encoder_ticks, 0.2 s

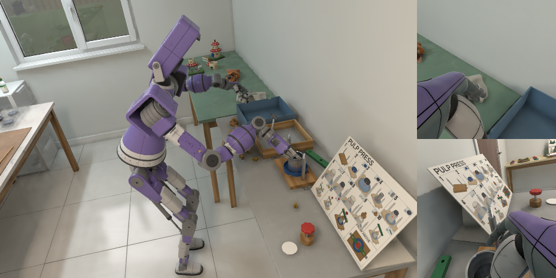R joints 59 8 -36 84 -24 -86 123, 657 -134 123, 69 14 -71, 20 -98 0, 44, tips 15 7 125, 15 87 126, 6 43 74, -10 40 65. L joints -5 56 28 111 28 -53 96, 455 520 142, 60 -22 -77, -34 -94 0, 96, tips 15 12 123, 21 -106 124, 4 -106 125, -13 -107 122. Torso joints 457. Base. Camera 396 -1320 998, -10 84 -54, 99 4 -12
2716,2136,1639,3000,1770,1065,3453,44,15,7,125,15,87,126,6,43,74,-10,40,65,1992,2682,2361,3308,2372,1445,3140,96,15,12,123,21,-106,124,4,-106,125,-13,-107,122,457,0,0,2048

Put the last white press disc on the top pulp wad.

2713,2143,1643,3020,1773,1053,3443,44,15,6,125,15,87,126,6,43,74,-10,40,66,1991,2682,2361,3309,2372,1445,3140,96,15,12,123,21,-106,124,4,-106,125,-13,-107,122,457,0,0,2048
